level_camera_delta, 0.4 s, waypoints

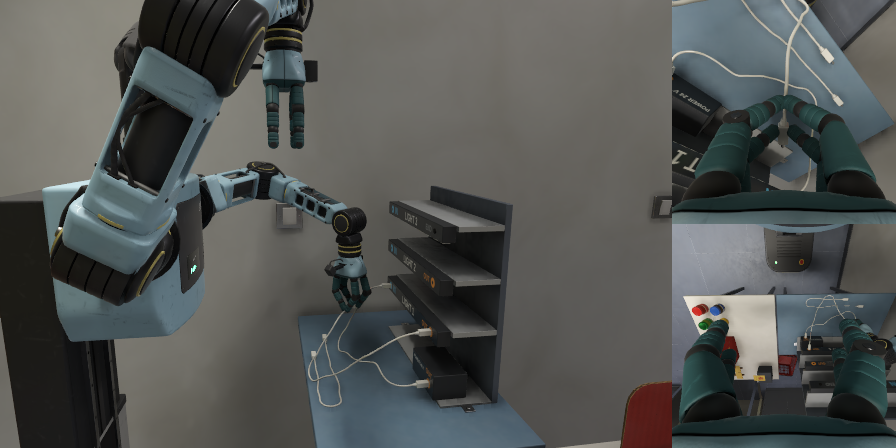R -82 -11 684, 0 100 0, -14 0 99, 112, tips 19 -66 131, 19 66 131, -19 66 131, -19 -66 131. L 38 404 1030, 2 100 1, -77 1 64, 0, tips 19 5 131, 19 -5 132, -19 -12 130, -19 11 130. Base. Camera 564, 0 18 98, 100 0 0

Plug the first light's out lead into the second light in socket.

R500500500 L515405612502562498500t500478487i500533476m500529483r500471482 B500500500
